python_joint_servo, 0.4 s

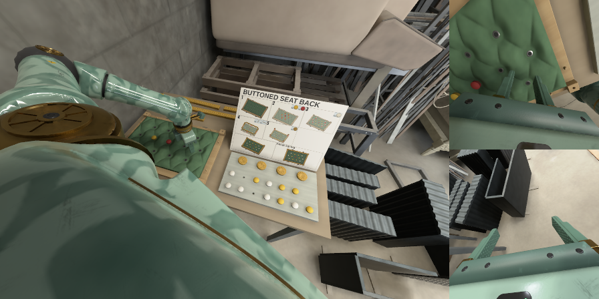R joints -30 18 4 46 19 32 21, 77 -500 655, 64 -37 -68, -65 -74 -20, 110. L joints 74 88 -110 118 88 -67 36, 276 439 941, 0 0 -100, -31 -95 0, 40. Torso joints 454. Base. Head 43 54. Camera 86 50 1481, 43 40 -81, 68 -73 0
right.servo_j([-0.526, 0.316, 0.077, 0.798, 0.339, 0.556, 0.374])
right.gripper.move(0.110)
left.servo_j([1.296, 1.543, -1.913, 2.055, 1.531, -1.176, 0.634])
left.gripper.move(0.040)
torso.move(0.454)
base.move(0.000, 0.000, 0.000)
head.move(0.747, 0.949)

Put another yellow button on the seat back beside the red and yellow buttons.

right.servo_j([-0.519, 0.317, 0.072, 0.785, 0.336, 0.564, 0.376])
left.servo_j([1.345, 1.280, -1.947, 2.120, 1.490, -1.279, 1.011])
torso.move(0.455)
